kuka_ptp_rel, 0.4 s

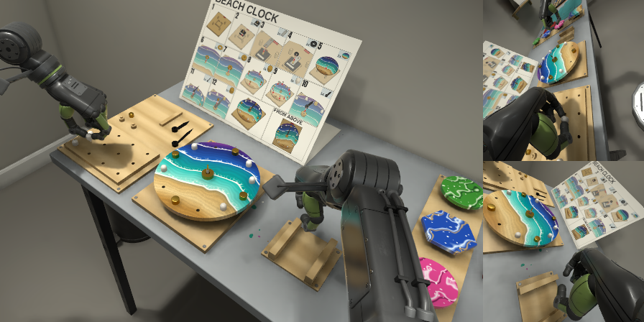R joints 99 40 -97 86 107 -53 -16, 555 -118 78, 0 0 -100, 53 85 0, 8, tips 18 31 106, 18 63 108, 7 44 74, -10 40 66, -21 39 60. L joints 122 97 -115 131 99 -62 -13, 337 306 63, 0 1 -100, -69 72 1, 1, tips 18 -34 106, 19 -57 108, 6 -43 67, -9 -40 60, -21 -39 54. Torso joints 338. Base. Camera 204 -349 571, 48 56 -68, 79 -61 6

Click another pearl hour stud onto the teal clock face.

R: PTP_REL {A1 3.14, A2 -10.47, A3 -4.56, A4 -1.09, A5 -9.04, A6 4.51, A7 22.12}
R: GRIP(7.5)
L: PTP_REL {A1 -0.53, A2 -18.67, A3 -3.39, A4 1.59, A5 -7.97, A6 10.25, A7 20.89}
L: GRIP(0.0)
L: SET_middle({middle_x 0.0, middle_y 0.0, middle_z -1.7})
L: SET_ring({ring_x -0.9, ring_y -0.9, ring_z -0.6})
L: SET_little({little_x -0.4, little_y -1.1, little_z -1.1})
